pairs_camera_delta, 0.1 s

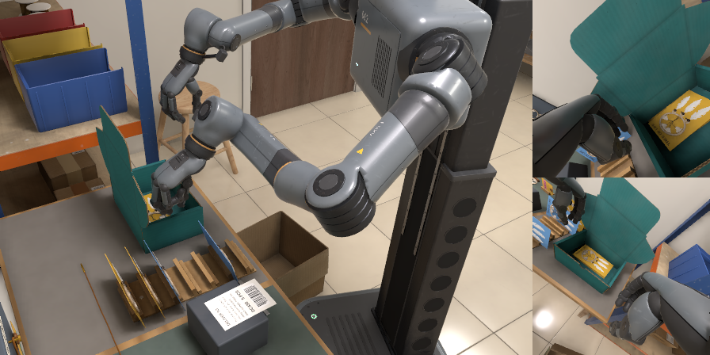R -200 -164 1383, 16 73 67, -84 46 -30, 26, tips 17 26 124, 25 68 124, 6 68 124, -15 69 121. L -199 56 1167, -3 80 60, 86 -29 43, 15, tips 17 -31 124, 25 -62 125, 6 -62 124, -13 -40 67. Base. Camera 1677, 3 -80 -60

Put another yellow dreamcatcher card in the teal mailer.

R: position x=+0 y=+0 z=+0 grip=+1 thumb thumb_x=+0 thumb_y=+0 thumb_z=+0 index index_x=+0 index_y=+0 index_z=+0 middle middle_x=+0 middle_y=+0 middle_z=+0 ring ring_x=+0 ring_y=+0 ring_z=+0 | L: position x=+27 y=+24 z=-36 rotation rx=+0.6 ry=+0.8 rz=-1.1 grip=-1 thumb thumb_x=+0 thumb_y=+0 thumb_z=+0 index index_x=+0 index_y=+0 index_z=+0 middle middle_x=+0 middle_y=+0 middle_z=+0 ring ring_x=+0 ring_y=+0 ring_z=+0 | base forward=+0 left=+0 turn_left=+0.0
